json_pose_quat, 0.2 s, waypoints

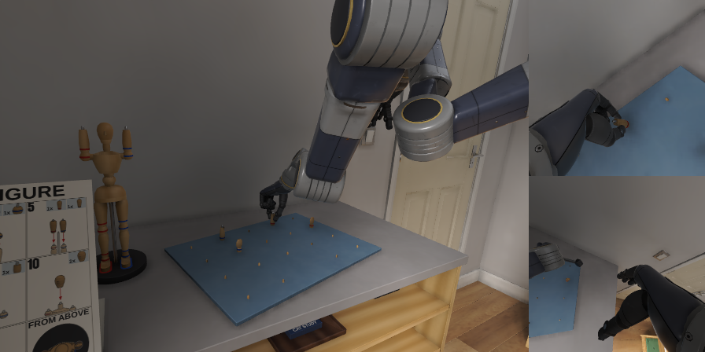R 507 -64 369, 0 0 -100, 100 0 0, 96, tips 15 -12 123, 21 106 124, 4 106 125, -13 107 122, -28 104 102. L 652 193 41, -7 11 -99, -85 -52 0, 2, tips 15 -34 124, 16 -59 125, 6 -43 70, -10 -40 62, -21 -39 56. Base. Camera -250 414 394, 95 -20 -22, -19 -98 4
{"right": {"position": [0.507, -0.064, 0.369], "rotation": [0.000, -0.707, -0.707, 0.001], "gripper": 0.096, "thumb": [0.015, -0.012, 0.123], "index": [0.021, 0.106, 0.124], "middle": [0.004, 0.106, 0.125], "ring": [-0.013, 0.107, 0.122], "little": [-0.028, 0.104, 0.102]}, "left": {"position": [0.652, 0.193, 0.041], "rotation": [0.033, -0.870, 0.488, 0.058], "gripper": 0.002, "thumb": [0.015, -0.034, 0.124], "index": [0.016, -0.059, 0.125], "middle": [0.006, -0.043, 0.070], "ring": [-0.010, -0.040, 0.062], "little": [-0.021, -0.039, 0.056]}, "base": [0.000, 0.000, 0.000]}

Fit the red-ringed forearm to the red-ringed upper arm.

{"left": {"gripper": 0.000, "thumb": [0.016, -0.045, 0.120], "index": [0.017, -0.049, 0.121], "middle": [0.006, -0.043, 0.067], "ring": [-0.010, -0.040, 0.059], "little": [-0.021, -0.040, 0.055]}}
